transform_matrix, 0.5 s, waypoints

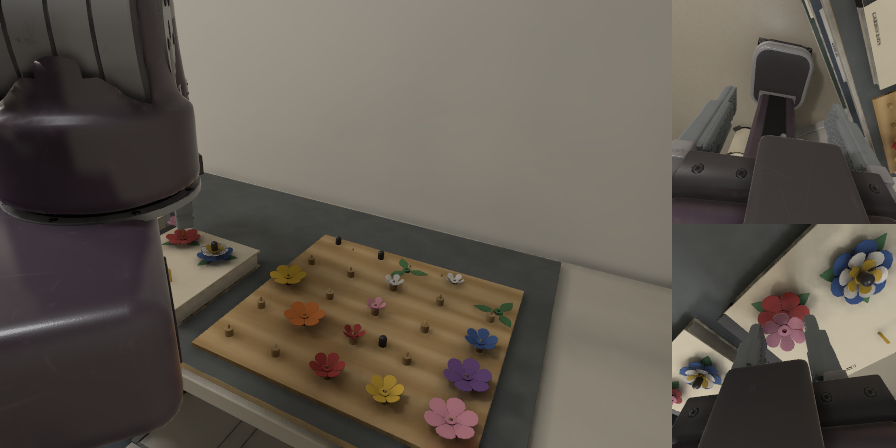R 516 -261 100, -1 0 -100, -99 -16 1, 42. L 350 29 276, 0 0 -100, 0 -100 0, 94. Base. Camera -285 -218 469, 82 -36 -44, -39 -92 4
right matrix: 0.161 -0.987 -0.008 0.516 -0.987 -0.161 0.002 -0.261 -0.003 0.008 -1.000 0.100; gripper: 0.042
left matrix: 1.000 0.000 0.000 0.350 0.000 -1.000 0.002 0.029 0.000 -0.002 -1.000 0.276; gripper: 0.094
base: 0.000 0.000 0.000

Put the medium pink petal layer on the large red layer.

right matrix: 0.153 -0.988 -0.006 0.517 -0.988 -0.153 0.004 -0.262 -0.005 0.005 -1.000 0.092; gripper: 0.041
left matrix: 1.000 0.000 0.000 0.349 0.000 -1.000 0.001 0.029 0.000 -0.001 -1.000 0.276
